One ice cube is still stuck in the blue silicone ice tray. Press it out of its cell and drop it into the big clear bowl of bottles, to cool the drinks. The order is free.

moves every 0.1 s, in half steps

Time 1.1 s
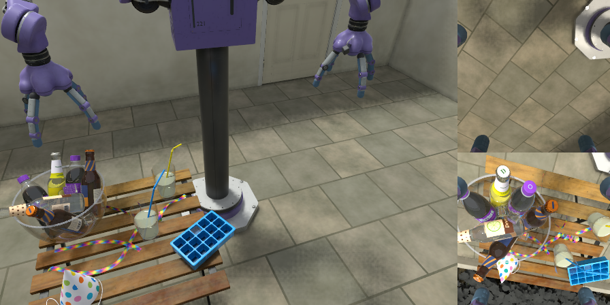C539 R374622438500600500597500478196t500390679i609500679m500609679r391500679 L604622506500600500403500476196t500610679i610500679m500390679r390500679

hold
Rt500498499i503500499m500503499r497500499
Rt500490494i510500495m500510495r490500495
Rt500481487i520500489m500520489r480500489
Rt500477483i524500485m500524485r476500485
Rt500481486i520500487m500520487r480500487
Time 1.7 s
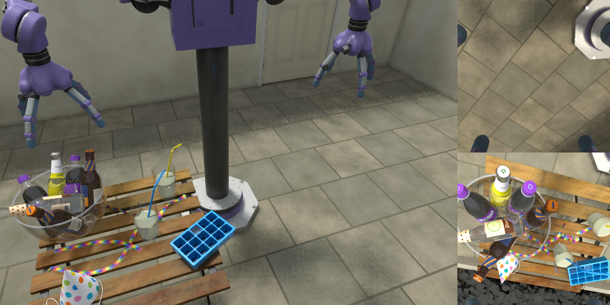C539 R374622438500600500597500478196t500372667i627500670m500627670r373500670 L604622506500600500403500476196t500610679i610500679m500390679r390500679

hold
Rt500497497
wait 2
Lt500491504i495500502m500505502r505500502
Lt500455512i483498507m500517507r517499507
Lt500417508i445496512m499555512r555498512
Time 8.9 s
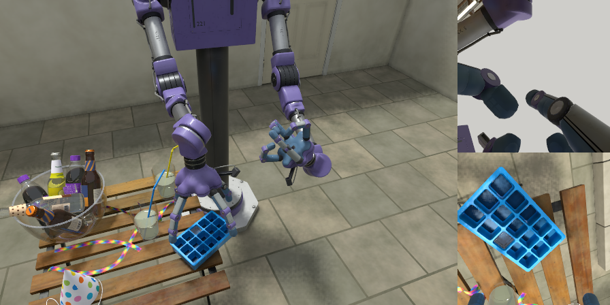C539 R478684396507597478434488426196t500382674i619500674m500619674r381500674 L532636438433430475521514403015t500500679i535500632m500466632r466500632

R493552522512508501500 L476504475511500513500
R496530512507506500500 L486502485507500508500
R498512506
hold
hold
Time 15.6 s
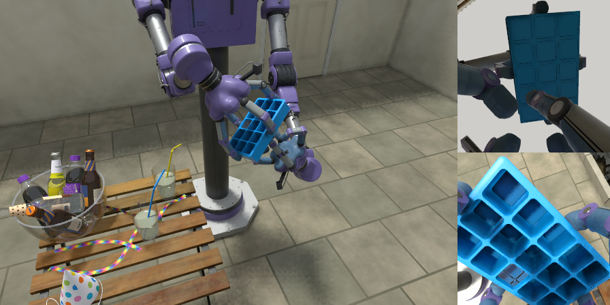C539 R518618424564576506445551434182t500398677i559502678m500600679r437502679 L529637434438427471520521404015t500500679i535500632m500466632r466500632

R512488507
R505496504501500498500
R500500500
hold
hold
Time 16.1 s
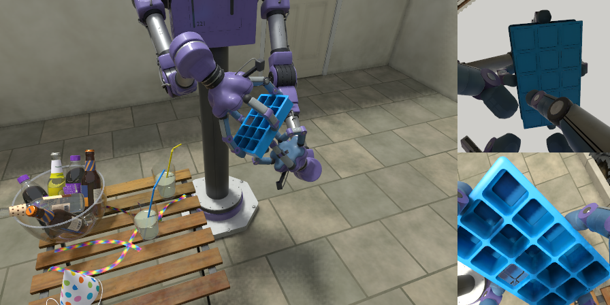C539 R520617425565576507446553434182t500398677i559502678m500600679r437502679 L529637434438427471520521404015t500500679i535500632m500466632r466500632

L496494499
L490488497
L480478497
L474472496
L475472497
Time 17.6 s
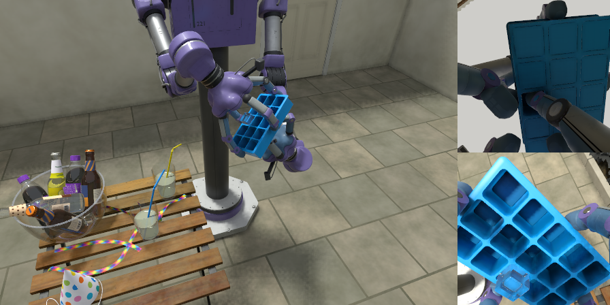C539 R519616425565576507446553434182t500398677i559502678m500600679r437503678 L518624432438427471520521404015t500499679i535500632m500466632r466500632

hold
Lt500502501
hold
Lt500503501
L502500501
L507508500
L516518502
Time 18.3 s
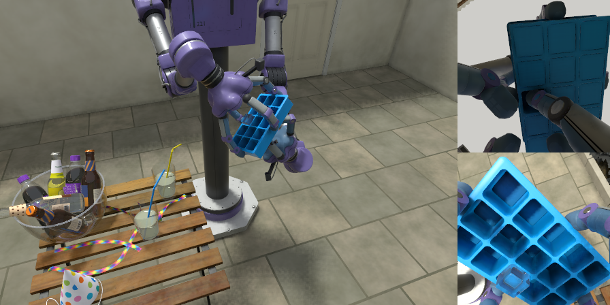C539 R519616425565576507446553434182t500399677i559502678m500600679r437503678 L518625433438427471520521404015t500500679i535500632m500466632r466500632

R502502501 L522526504
R492504497497502500500 L526532504
R479506492492506504500 L529536504
R455510484485510507500 L532538504t500499500
R437512478479512509500 L531536505t500498499
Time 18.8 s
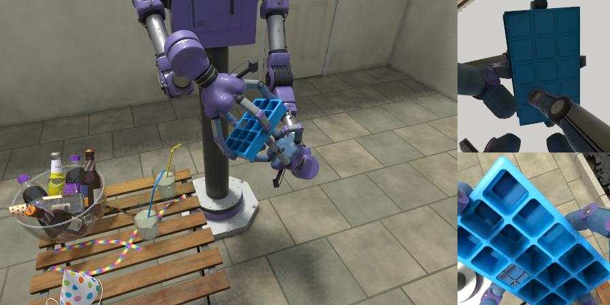C539 R512619422562578498441545433182t500398677i559502678m500600679r437503678 L527635434438427471520521404017t500502680i535500632m500466632r466500632

R420516474473516513500 L525526503
R414516472471518516500 L516516502
R407518472471518519500 L509508501
R407516472473518520500
R406516473473518520500
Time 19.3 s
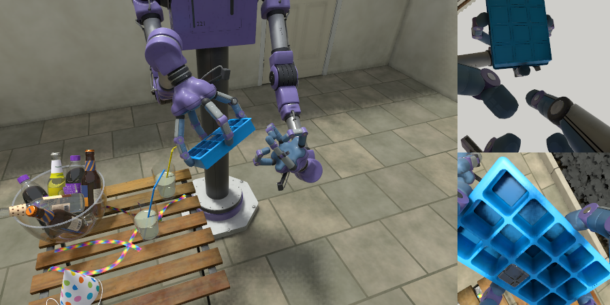C539 R491623414549582471427520435182t500398677i559502678m500600679r437503678 L530638434438427471520521404015t500500679i535500632m500466632r466500632

R404516475473518520500
R404516475473518520500
R405516478475520521500
R405516478473520523500
R404514479473520523500
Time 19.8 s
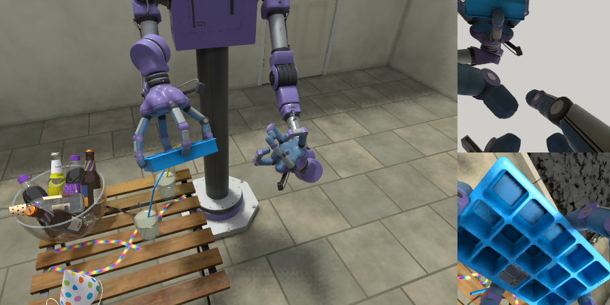C539 R461627406524578442415488449182t500398677i559502678m500600679r437503678 L530638434438427471520521404015t500500679i535500632m500466632r466500632

R403514481473518523500
R403514484473518523500
R403514484475520524500
R402516485475520524500t499535504i469499492m499457502r537494488
R402516488475518524500
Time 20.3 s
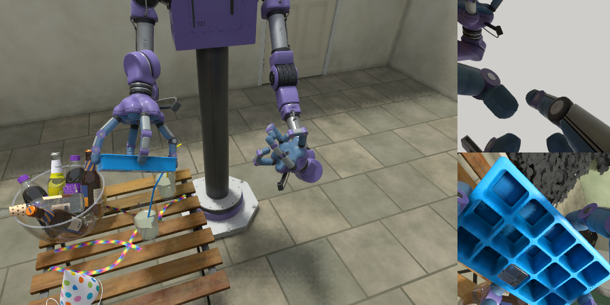C539 R434631400497564423414460470182t500399677i559503678m499600679r437503678 L530638434438427471520521404015t500500679i535500632m500466632r466500632

R401516490475518524500
R401518490475518524500
R398520490476518527500
R397522492476516527500
R396524493476514527500
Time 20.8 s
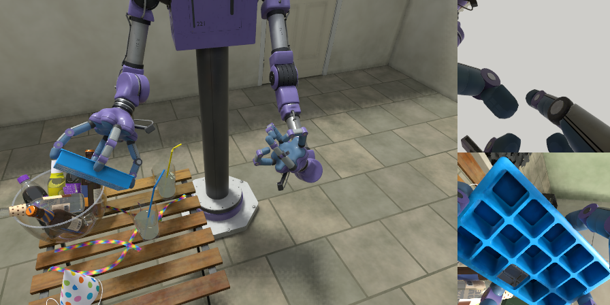C539 R406635397472542414423436494182t500399677i559503678m499600679r437503678 L530638434438427471520521404015t500500679i535500632m500466632r466500632

R396528493477514525500
R399528493477512525500
R412526495478510523500
R432520498476508522500
R460512500477506518500
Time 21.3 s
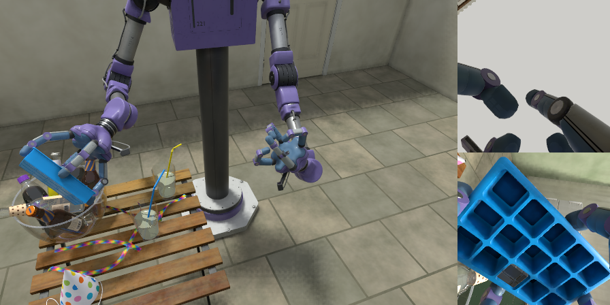C539 R383639395458516411439422515182t500399677i559503678m499600679r437503678 L530638434438427471520521404015t500500679i535500632m500466632r466500632

R480508503477502515500
R492506504476502512500
R499504504477502511500
R502502504479500512500
R502502504479500512500
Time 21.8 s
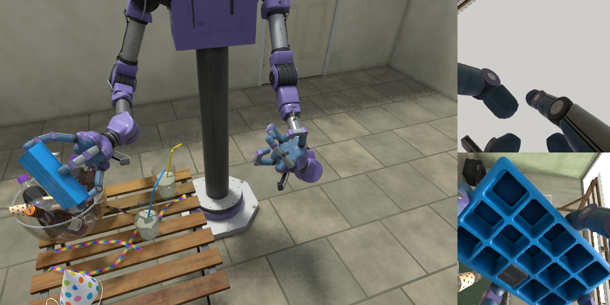C539 R382640396457492410448421532182t500399677i559503678m499600679r437503678 L530638434438427471520521404015t500500679i535500632m500466632r466500632

R502502504480500510500
R502502504483500510500t499535504i469498492m501457503
R499502504484500508500
R500500503484500508500
R503500502485500507500t499535503m500457502
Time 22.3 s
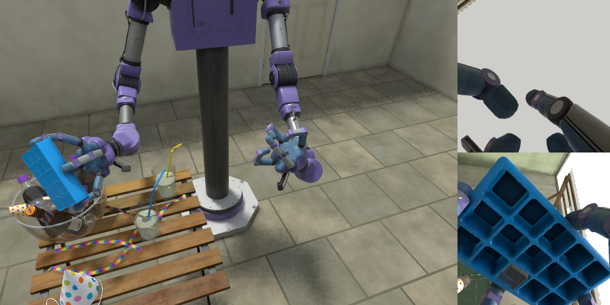C539 R382640397458475413454423544182t500399677i559503678m500600679r437503678 L530638434438427471520521404015t500500679i535500632m500466632r466500632

R503500502488500506500
R502500501491500506500t499536503
Rt499536503
Rt499535503
Rt499535503
Rt499535503
Rt499535503
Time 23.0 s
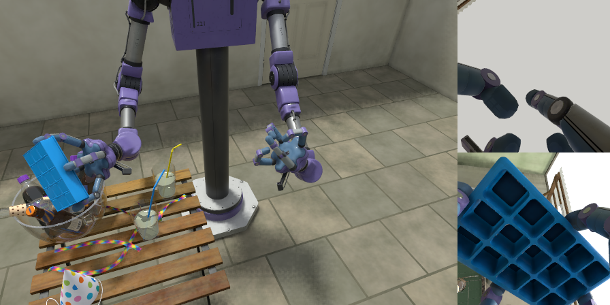C539 R383639398459469414456424548182t500399677i559503678m500600678r437503678 L530638434438427471520521404015t500500679i535500632m500466632r466500632

R500500500499498502500t499536503
Rt499536503
R500500500500500500500t499536503
Rt499536503
Rt499536503
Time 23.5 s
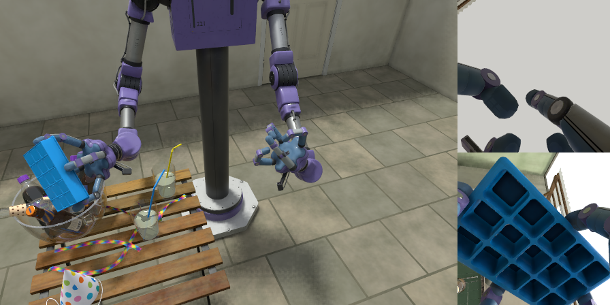C539 R383640398459469414456424548182t500399677i559503678m500600678r437503678 L530638434438427471520521404015t500500679i535500632m500466632r466500632

Rt499536503
R506498495501502498500t499536503
R515498486505504494500t499536503r537495487
R530498472509506487500t499536503
R546496461515508483500t499536503
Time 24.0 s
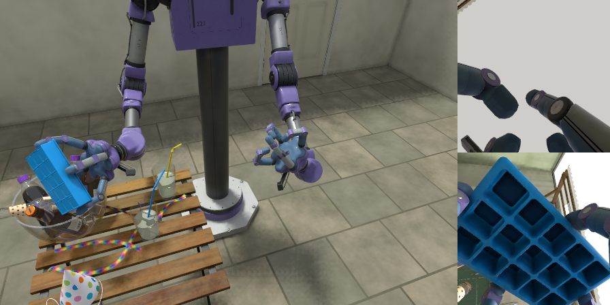C539 R387639393455476414453425546182t500399677i559503678m500600678r438503678 L530638435438427471520521404015t500500679i535500632m500466632r466500632

R560496455519508481500t499536504r537495488
R571500453523508479500t499536503
R580504452525506479500t499536503
R583506454530502480500t499536503
R584512460533500482500t499536503
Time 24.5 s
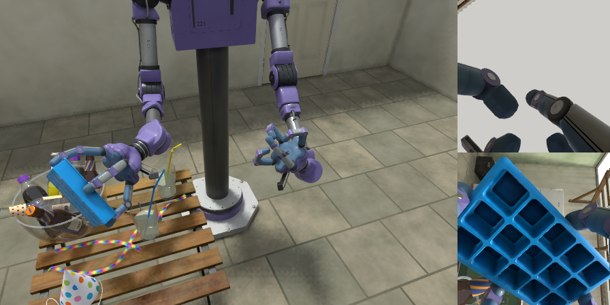C539 R407642381448505415442425531182t500399677i559503678m500600678r438503678 L530638434438427471520521404015t500500679i535500632m500466632r466500632

R585518465535498483500t499536503
R583526471533496485500t499536503
R580530479533496485500t499536503
R575534486535494486500t499536503m500457502
R574536490535492489500t499536503
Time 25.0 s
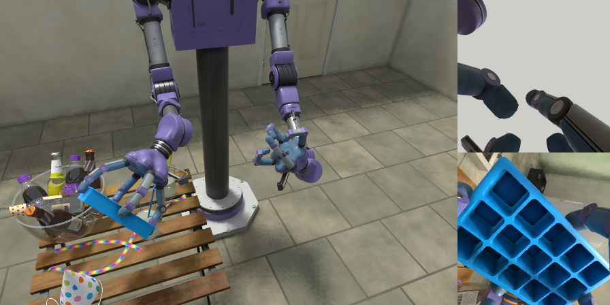C539 R429651375454538420432427505182t500399677i559503678m500600678r438503678 L530638434438427471520521404015t500500679i535500632m500466632r466500632

R571542495535490489500t499536503
R570542496534488488500t499536503
R566544501534488488500t499536503i469499491
R564548507534488488500t499536503
R562550510534486488500t499536503
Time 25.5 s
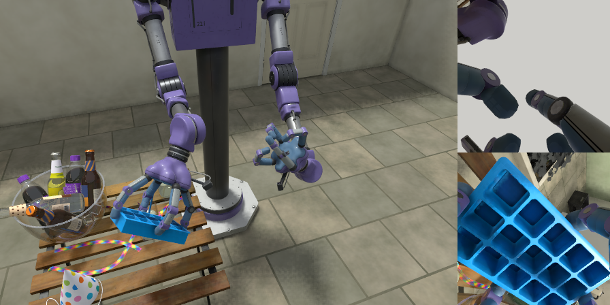C539 R448665376467566432426437476182t500399677i559503678m500600678r438503678 L530638434438427471520521404015t500500679i535500632m500466632r466500632

R558550513534486488500t499536504
R555550516534486488500t499535504
R553550519534486488500t499535503
R551550522534486488500t499536503m499457502
R548550525532486486500t499536503
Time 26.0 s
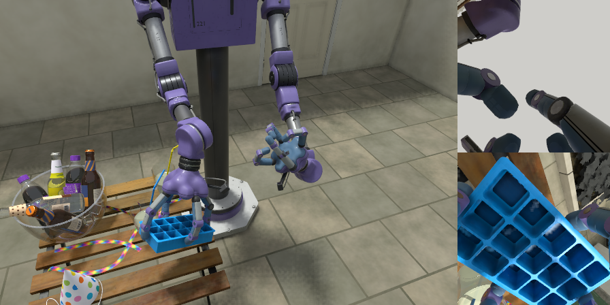C539 R461678381481585451425455451182t500399677i559503678m500601678r438503678 L530638434438427471520521404015t500500679i535500632m500466632r466500632

R546552529532486486500t499536503
R542550531532486486500t499535504r538494488
R541550532532486484500t499535504
R537552534532488484500t499535504
R528554530529490487500t499536503
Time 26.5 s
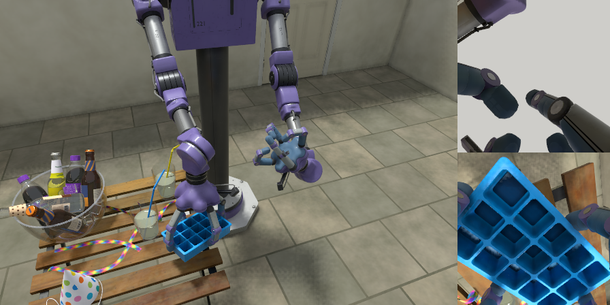C539 R475694392499598479429484431182t500399678i559503678m500601678r438503678 L530638434438427471520521404015t500500679i535500632m500466632r466500632

R522556524525492489500t499536503
R514556515519496494500t499536503
R506550509512498497500t499536503
R502538504508500499500t499536503
R499526502504500501500t499536503
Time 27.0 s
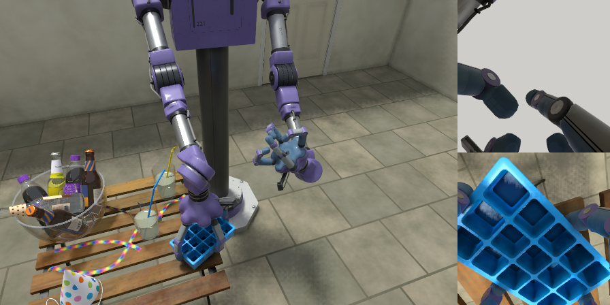C539 R477707395503600493431497428182t500399677i559503678m500601678r438503678 L530638434438427471520521404015t500500679i535500632m500466632r466500632

R500514500t499536503
R499510502t499527505i477499495m499468504r529496492
Rt500509502i492500499m500489502r510498498
Rt500499500i501500500m500501500r499500500
Rt500497499i503500500m500503500r497500500
Rt500496499i504500500m500504501r496500500
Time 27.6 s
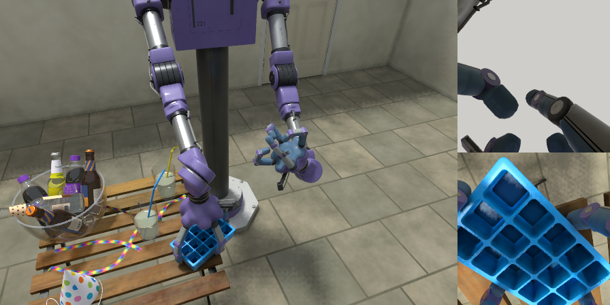C539 R477709396502600493431497428189t500396677i562503678m500604678r435503678 L530638434438427471520521404015t500500679i535500632m500466632r466500632

Rt500492500i530498500m500515497r470498500
Rt500484497i555497497m500525488r457497500
Rt500481492i554497492m500530484r455497495
Rt500488493r469498492
Rt500501499i511499494m500508494
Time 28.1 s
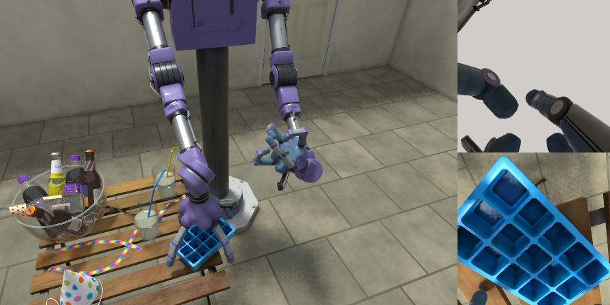C539 R477709395502600493431497428196t500376670i620500673m500636663r384500674 L530638434438427471520521404015t500500679i535500632m500466632r466500632

Rt500503502m500496501
Rt500504503m500491504
Rt500500501m500491506
Rm500491506
Ri500500501m500492506
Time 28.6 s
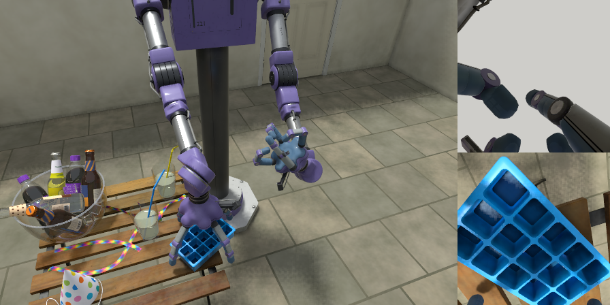C539 R477709396502600493431497428196t500379673i621500672m500625669r380500672 L530638434438427471520521404015t500500679i535500632m500466632r466500632

hold
Rm500497502
hold
hold
R501492498
R501480498
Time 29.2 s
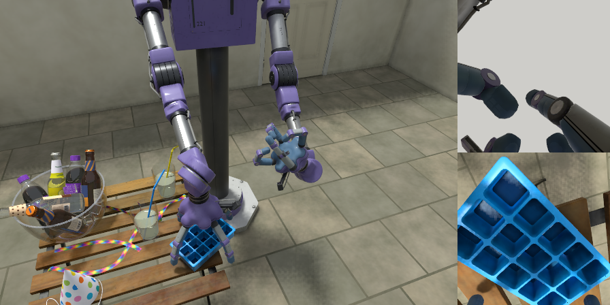C539 R477709395502600493431497428196t500379673i621500673m500621672r380500672 L530638434438427471520521404015t500500679i535500632m500466632r466500632

R501464498
R501450498497500500500
R504442498491500499500
R507440498484500498500
R509436494477500498500
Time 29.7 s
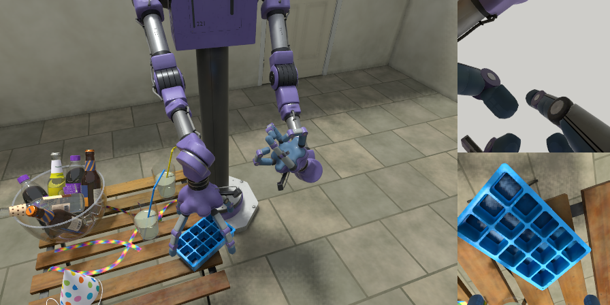C539 R478695394503599486431492428196t500379673i621500673m500621672r380500672 L530638435438427471520521404015t500500679i535500632m500466632r466500632

R510434493470500498500
R508432493468500496500
R506436495470500498500
R505452496478500499500
R504470498486500499500
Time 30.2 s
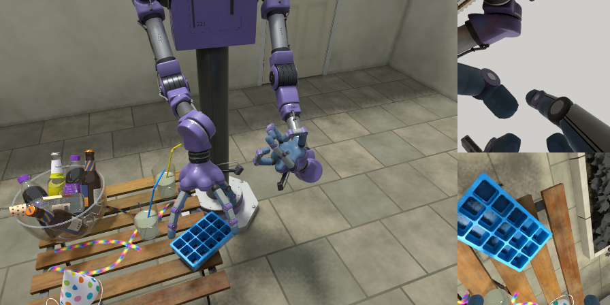C539 R480678392506592461430476432196t500379673i621500673m500621672r380500672 L530638435438427472520521404015t500500679i535500632m500466632r466500632

R502486497
hold
hold
hold
hold
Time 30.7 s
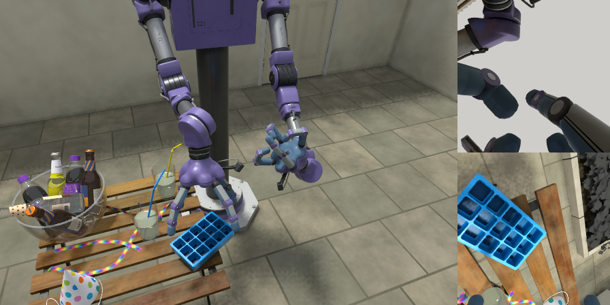C539 R480676392506591459430474433196t500379673i621500673m500621672r380500672 L530638435438427471520521404015t500500679i535500632m500466632r466500632

hold
hold
hold
hold
hold
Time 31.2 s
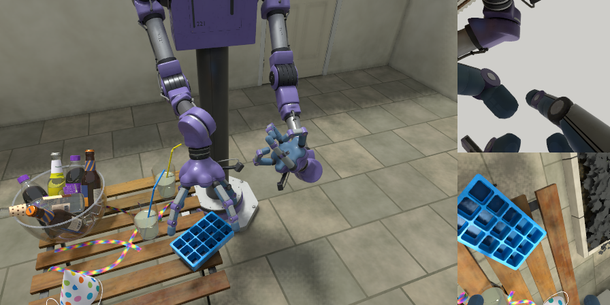C539 R480676392506591459430474433196t500379673i621500673m500621672r380500672 L530638435438427471520521404015t500500679i535500632m500466632r466500632

done
